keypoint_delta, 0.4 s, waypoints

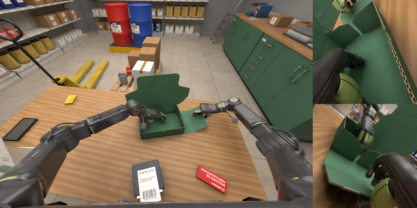R 258 587 410, -47 88 2, -88 -47 5, 17, tips 16 24 106, 17 69 107, 6 43 74, -10 40 66, -22 39 60. L -3 599 368, 3 100 2, -93 3 -35, 96, tips 15 12 122, 21 -104 125, 4 -106 125, -12 -107 122, -28 -104 102. Base. Head -1 48. Camera 1414, 0 74 67, 100 0 0

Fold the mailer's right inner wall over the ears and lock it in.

R504498500493497500501501500t500499500i501492500m500500500r500501500l500500500 L500516498503495498485503492t503496501i500498500m500502502r500500500 B500500500
